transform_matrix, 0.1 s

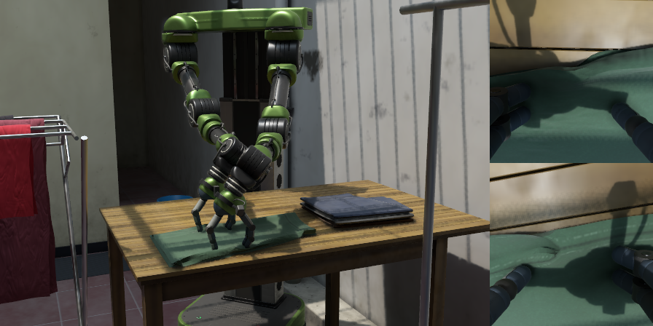R 599 185 821, 0 0 -100, -67 75 0, 73, tips 0 -45 145, 12 44 147, -12 44 147. L 739 307 822, 0 0 -100, 66 -75 0, 72, tips 0 45 146, 12 -44 146, -12 -44 146. Base. Camera 2090 966 1328, -90 -41 -18, -41 91 -1
right matrix: -0.746 -0.666 -0.003 0.599 -0.666 0.746 0.003 0.185 0.000 0.004 -1.000 0.821; gripper: 0.073; thumb: 0.000 -0.045 0.145; index: 0.012 0.044 0.147; middle: -0.012 0.044 0.147
left matrix: 0.748 0.664 -0.001 0.739 0.664 -0.748 0.001 0.307 0.000 -0.001 -1.000 0.822; gripper: 0.072; thumb: 0.000 0.045 0.146; index: 0.012 -0.044 0.146; middle: -0.012 -0.044 0.146
base: 0.000 0.000 0.000

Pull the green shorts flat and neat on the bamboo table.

right matrix: -0.747 -0.665 0.000 0.599 -0.665 0.747 0.001 0.185 0.000 0.001 -1.000 0.820; thumb: 0.000 -0.046 0.145; index: 0.012 0.045 0.147; middle: -0.012 0.044 0.146
left matrix: 0.748 0.664 -0.001 0.738 0.664 -0.748 0.000 0.306 -0.001 -0.001 -1.000 0.821; gripper: 0.073; thumb: 0.000 0.046 0.146; middle: -0.012 -0.045 0.147
